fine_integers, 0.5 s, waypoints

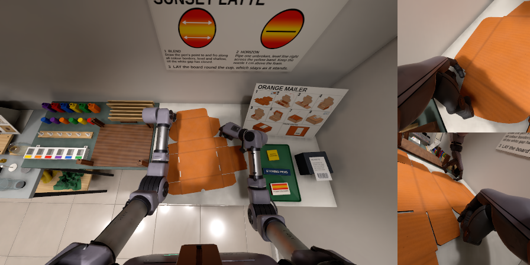R 497 -142 11, 12 30 -95, 61 73 31, 0, tips 21 44 80, 21 48 125, 5 44 74, -11 40 66, -27 37 59. L 571 165 4, -24 0 -97, -93 29 23, 30, tips 16 -15 109, 24 -77 109, 5 -43 74, -11 -40 66, -27 -37 59. Base. Camera 216 -1 779, 36 -1 -93, -2 -100 0
49674,-14159,1147,10343,29124,5125,0,2075,4420,8015,2051,4845,12489,500,4350,7447,-1127,3976,6640,-2701,3745,5935,57071,16547,376,17483,-23671,-2109,2981,1582,-1534,10871,2365,-7686,10942,500,-4343,7432,-1130,-3997,6587,-2700,-3739,5942,0,0,0

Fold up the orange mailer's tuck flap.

44529,-16218,1163,11878,28395,4980,0,2072,4413,8008,2051,4491,12388,500,4349,7437,-1116,3977,6630,-2697,3771,5966,55295,13428,261,16112,-23628,-392,3033,1552,-1517,10929,2411,-7788,10951,500,-4344,7464,-1132,-3996,6595,-2701,-3738,5949,-6,6,-1
